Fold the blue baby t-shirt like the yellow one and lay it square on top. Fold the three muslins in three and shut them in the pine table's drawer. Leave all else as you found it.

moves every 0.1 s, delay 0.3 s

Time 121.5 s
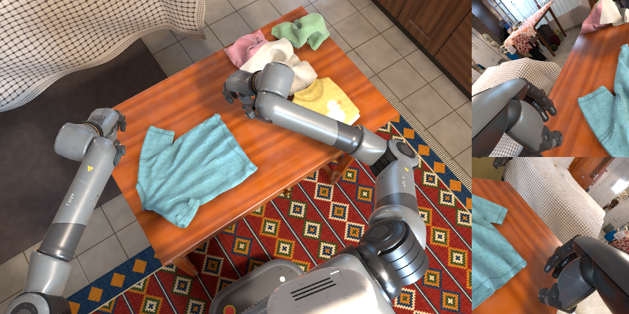C568 R500742386501600499423501564026t517526623i525568625m506568624r485569621e595725334 L420741359499600500491500400025t517474623i525432624m506432624r486432621e408694246

R496501490500498500500i500499500m500501501r500499500 L503501502i500498500
R493501484500496500500t500504500i500497499m500499500 L505501504500501500500i500500501
R491501478500494500500t500501501i500499500m500498500r500498500 L506502505r500501500
R488502471500492500500t500505499i500497499r500499500 L507502506500501499500t500496500i500501500m500501500
R486502466500491500500t500501500i500500501m500498500r500499500 L508502507500502500500t499500500i500501500m500499500e503498509
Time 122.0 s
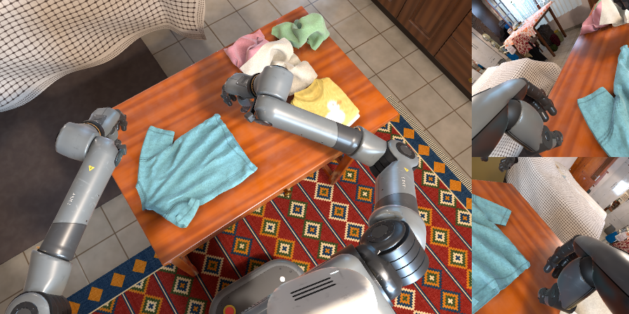C568 R499742383501600499422501563026t517526623i525567625m506569625r486568621e595725333 L421741360499600500491500400026t517474623i525432624m506432624r486432621e409694246

R486502465500491500500t500504499i500498500r500499500 L509503508500502500500t499500500m500501500e503496508
R486502465500491500500t500499500i500500501m500499500e497501500 L510504508500502500500t500501500m500499500e504499509
R485503466500492501500t500503500i500497499m500499500r500499500 L509505508500502500500i500501500m500501500
R485503467500492501500t500499501i500500499m500499500r500499500 L509505508500502500500
R486504467499493500500t500501500i500498499r500499500 L508506507500502500500
